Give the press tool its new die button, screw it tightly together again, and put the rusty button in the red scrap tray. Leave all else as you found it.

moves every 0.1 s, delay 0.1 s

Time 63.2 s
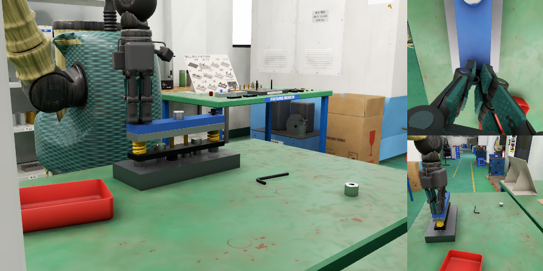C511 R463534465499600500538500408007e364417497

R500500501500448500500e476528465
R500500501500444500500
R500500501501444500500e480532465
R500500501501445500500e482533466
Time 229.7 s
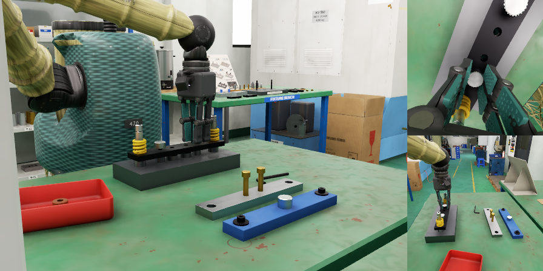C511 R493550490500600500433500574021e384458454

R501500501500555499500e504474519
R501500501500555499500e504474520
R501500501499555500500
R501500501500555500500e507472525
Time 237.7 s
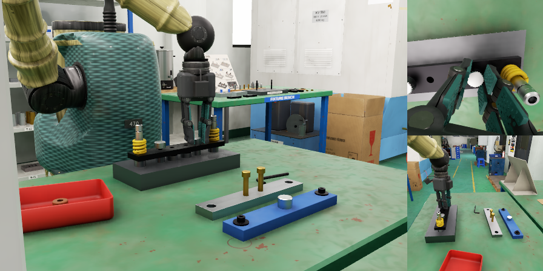C511 R493551490500600500595500530021e390432477

R500500500500507500500
R500500500500510500500
R500500500500511500500
R500499500500512500500e503494507
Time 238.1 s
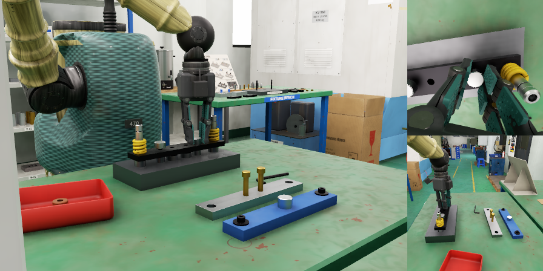C511 R493551490500600500597500523022e391430478

R500499500499511500500
R500499500499507500500
hold
hold
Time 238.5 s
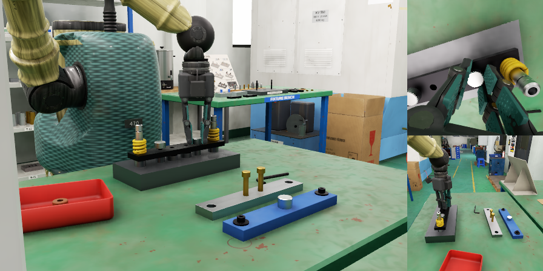C511 R493551490500600499600500510021e392428481

R500499500500505500500
R500499500500509500500
R500499500500511500500e503496505
R500499500500511500500
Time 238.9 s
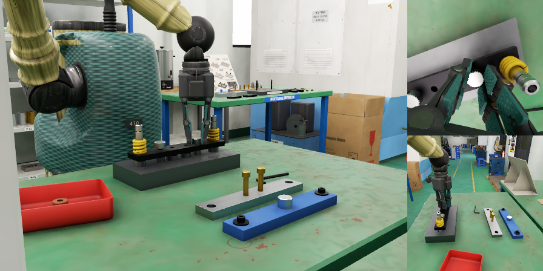C511 R493551490500600500600500504021e393427482

R500499500500511500500
R500499500500511500500
hold
hold
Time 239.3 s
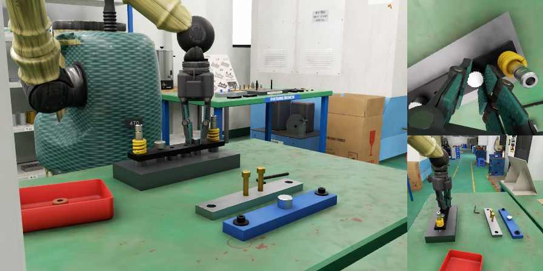C511 R493551490500600500599500489022e394425485

hold
R500499500500501500510
R500499500500500500507
hold
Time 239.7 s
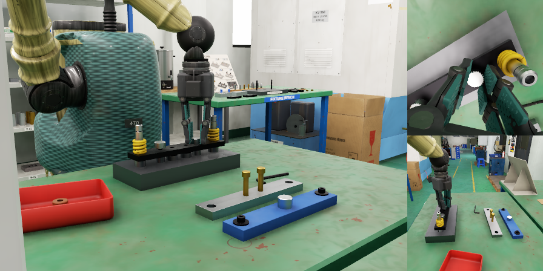C511 R493550490500600500599500488026e394425485

hold
R501499500
R500491500
R500480501e489497504
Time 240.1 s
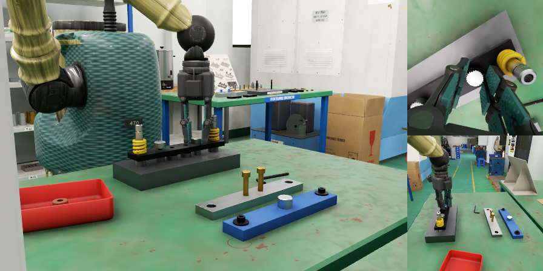C511 R493550490500600500599500488029e394425485

R500466501e483494506
R500457500500498500505e480494506
R498461499500484501500e477501495
R495471496500469501500e477512482
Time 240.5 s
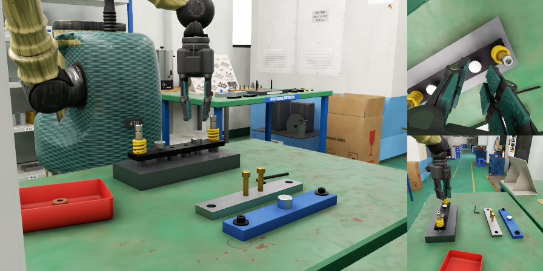C511 R493535490500600500600500492033e387422487

R493484494500459501500e479521473
R493492494500453501500e482525469
R494498495500451501500e485527469
R494500494500452501500e487527471
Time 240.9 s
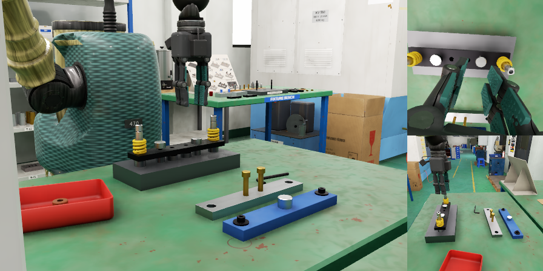C511 R490528488500600499585500552034e378430477

R493501494500452501500e488528473
R493500494500452500500e488527475
R493500495500452500500e489526477
R493500495500452501500e490525480
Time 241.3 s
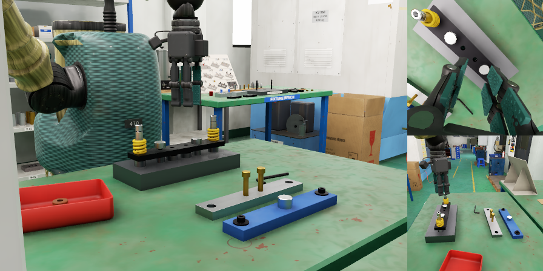C511 R487528485500600499530501595034e372442466

R493501494500452501500e492525481
R493501494500452501500e492525482
R493500494500452501500e492524484
R493500495500452501500e492523486
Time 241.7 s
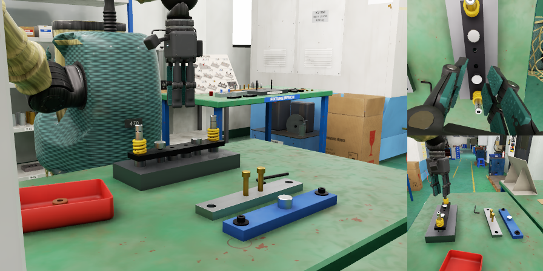C511 R484528482500600499459501591034e368453457

R493500495500452500500e492522487
R493501495500452500500e492522487
R493500494500452501500e494521488
R494500494500452501500e494519490
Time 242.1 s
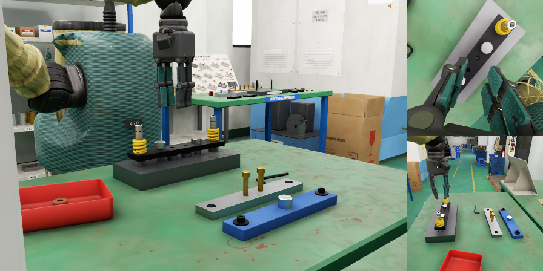C511 R481528480500600499409501542034e365463451

R494500494500452501500e494520490
R493500494500452501500e494519491
R493500494500451500500e493519492
R493501495500451500500e493519492
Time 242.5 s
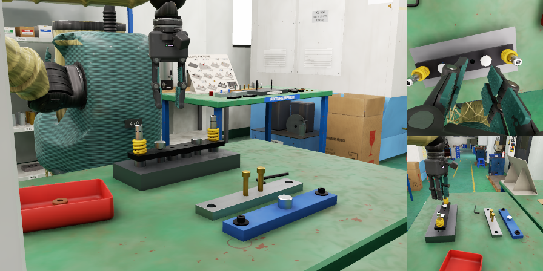C511 R478528477500600499404500471034e362471447

R493502495500452501500e494519492
R493504494500453501500e495518493
R493509494500455501500e494519493
R494514496500459500500e495518494
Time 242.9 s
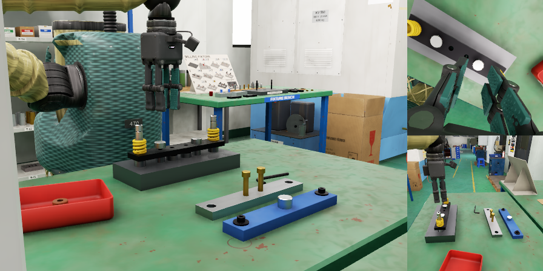C511 R475529474500600499446499416034e359479444

R497518498500474500500e497516495
R499517499500490500500
R500511500
hold
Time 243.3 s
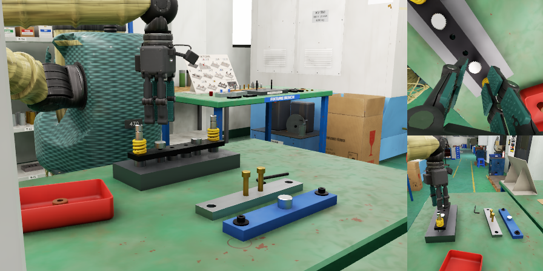C511 R473536473500600499476499403034e358486442

hold
hold
R500508500500500501495
R500516500501501501500
R501522501
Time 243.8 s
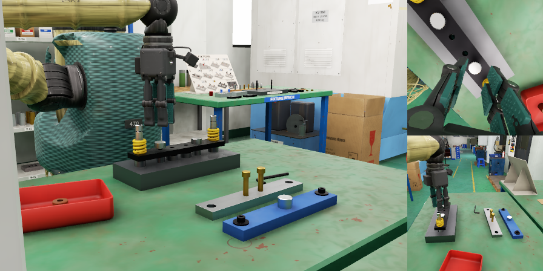C511 R473538473500600499476499403033e358486441

R500523501e500511496
R500519501e500511496
R500513500
R500507500
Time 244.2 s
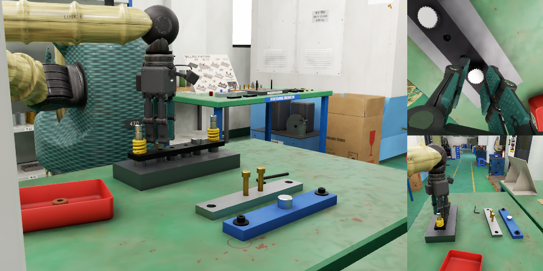C511 R473547473499600500475500403029e358491440

hold
hold
R500500500500500500471
hold
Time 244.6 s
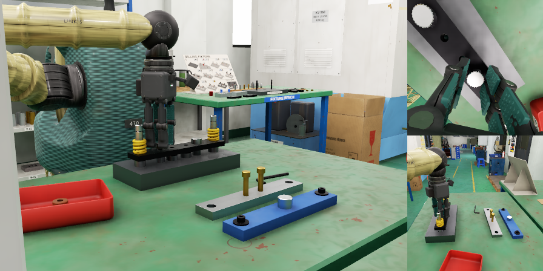C511 R473549473499600500475500403029e358491440

hold
hold
hold
hold
R501499501500522500500
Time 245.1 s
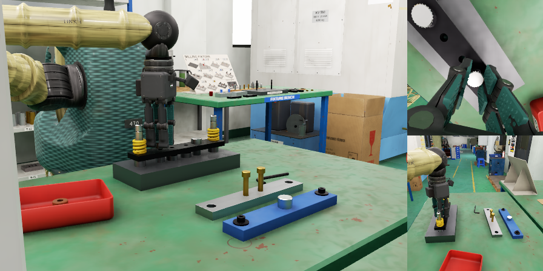C511 R473549473499600500475500403021e358491440

R501499501499543500500e499492502
R500500501499551500500
R500500501500552500500
R500500501500553500500e500487505
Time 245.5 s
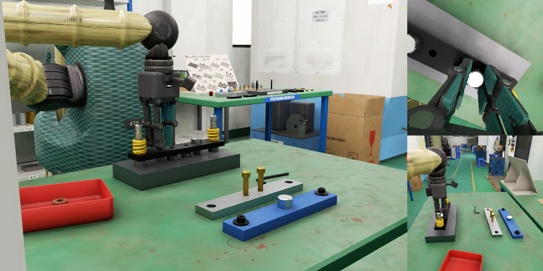C511 R473549473500600500431500428021e358488441

R500500501499553500500e500490504
R500500501499552500500
R501500501500552500500e500487505
R501500501500552500500
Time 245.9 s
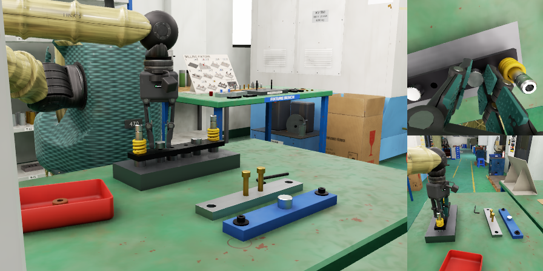C511 R473549473500600500400500498021e357483443

R501500502499552500500e501487505
R500500502499552500500
R500500502500552500500e500487505
R500500502500553500500
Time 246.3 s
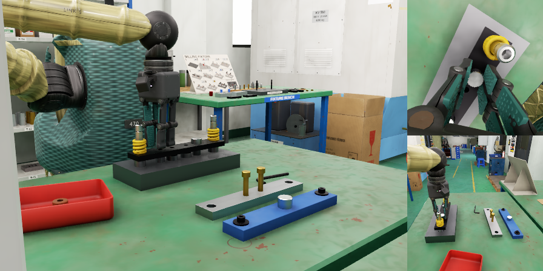C511 R473549473500600500427500569021e357477445

R500500502500553500500e501485507
R500500502500552500500
R500500502500552500500e501485507
R500500502500552500500
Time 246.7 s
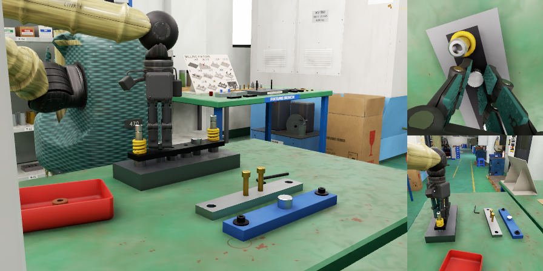C511 R473549473500600500497500600021e358470448

R500500502500552500500e502484509
R500500502500552500500e502484509
R500500502500554500500e503482510
R500500502499555500500e504480512
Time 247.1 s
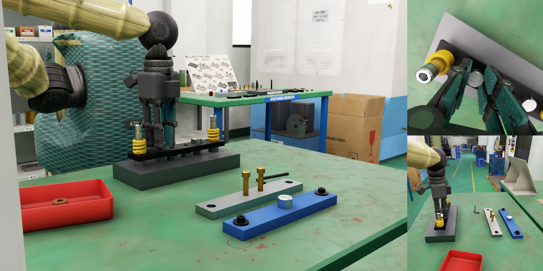C511 R473549473500600500568500573021e358463452

R500500502499555500500
R500500502500554500500e505477514
R500500502500554500500e506478514
R500500502500555500500e507477516
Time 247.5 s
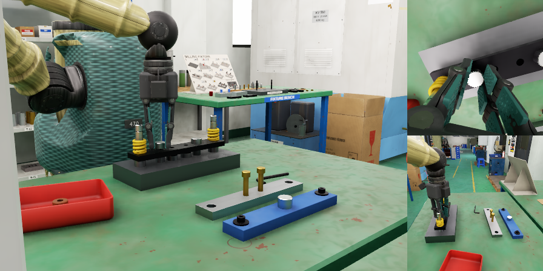C511 R473549473500600500600500500021e360454458

R500500502500555500500
R500500502500550500500e508476518
R500500502500530500500
R500500502500510500500
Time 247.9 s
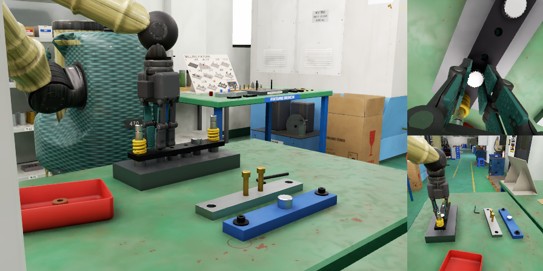C511 R473549473500600500570500429021e363444465

hold
hold
R500500502500498500510
R500499501500493500507
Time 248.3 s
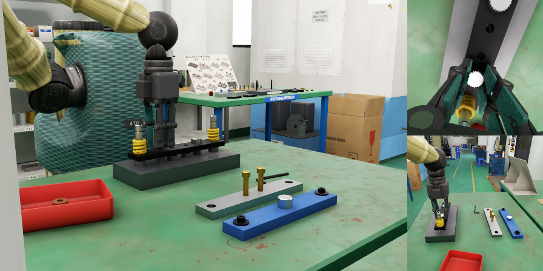C511 R473549473500600500563500422021e364442466

R500499501500475500500e495513490
R501500500500456500500e492523483
R500501499500447500500e492526481
R500500500500445500500e493525482
